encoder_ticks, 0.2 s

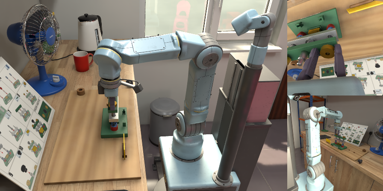R joints 79 -13 89 94 -20 105 -21, 400 160 148, 0 0 -100, 4 100 0, 36. Torso joints 325. Base. Camera 358 889 664, -8 -84 -54, -100 8 1
2950,1896,3066,3112,1821,3242,1803,36,325,0,0,2048

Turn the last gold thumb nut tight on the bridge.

2952,1898,3068,3098,1810,3261,1799,43,326,0,0,2048
